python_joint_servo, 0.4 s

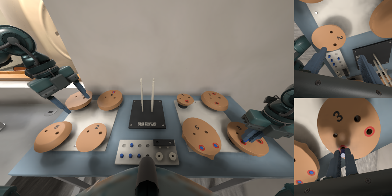R joints 124 95 -120 128 -90 95 -127, 306 -392 95, -1 1 -100, -34 -94 0, 10. L joints 115 70 -98 114 -65 90 -74, 386 264 206, 0 -26 -97, 86 -49 13, 70. Torso joints 328. Base. Head 0 40. Camera 114 0 458, 76 0 -64, 0 -100 0
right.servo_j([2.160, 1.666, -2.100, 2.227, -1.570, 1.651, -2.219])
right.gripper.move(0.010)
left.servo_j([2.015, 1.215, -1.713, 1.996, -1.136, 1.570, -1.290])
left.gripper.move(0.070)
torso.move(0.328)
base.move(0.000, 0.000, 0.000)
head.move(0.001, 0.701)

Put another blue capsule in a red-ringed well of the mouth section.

right.servo_j([2.125, 1.666, -2.123, 2.229, -1.602, 1.603, -2.218])
right.gripper.move(0.000)
